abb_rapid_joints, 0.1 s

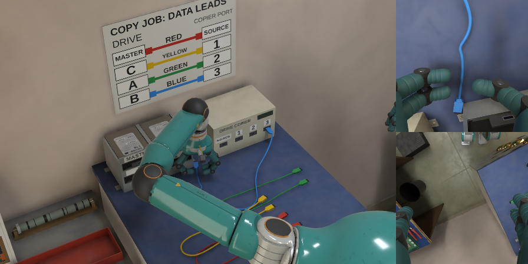R joints 162 73 -77 101 139 -115 -14, 334 -163 324, 0 0 -100, 0 100 0, 126, tips 0 -75 146, 12 74 147, -12 74 147. L joints 107 91 -74 94 -78 91 126, 518 391 24, -1 1 -100, -13 99 1, 24, tips 0 21 129, 12 -20 130, -12 -20 130. Torso joints 381. Base. Camera -852 406 1290, 78 -1 -63, -4 -100 -4
T_ROB_R: MoveAbsJ [161.5,72.7,-77.1,100.8,139.5,-115.0,-14.1], vmax, fine, tool0;
T_ROB_R: g_MoveTo 126.1;
T_ROB_R: Set_thumb [0.0,-74.9,145.6];
T_ROB_R: Set_index [11.5,73.6,146.7];
T_ROB_R: Set_middle [-11.5,73.6,146.7];
T_ROB_L: MoveAbsJ [107.1,90.5,-74.5,94.4,-78.4,90.7,126.4], vmax, fine, tool0;
T_ROB_L: g_MoveTo 23.9;
T_ROB_L: Set_thumb [0.0,20.6,129.1];
T_ROB_L: Set_index [11.5,-20.5,130.3];
T_ROB_L: Set_middle [-11.5,-20.2,130.4];
Set_torso [381.4];
Set_base [0.0,0.0,0.0];

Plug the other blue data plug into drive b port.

T_ROB_L: MoveAbsJ [105.0,90.7,-74.8,95.4,-78.9,87.9,125.6], vmax, fine, tool0;
T_ROB_L: g_MoveTo 18.2;
T_ROB_L: Set_thumb [0.0,15.6,127.1];
T_ROB_L: Set_index [11.5,-16.5,128.3];
T_ROB_L: Set_middle [-11.5,-16.2,128.4];
Set_base [0.2,-0.1,0.0];
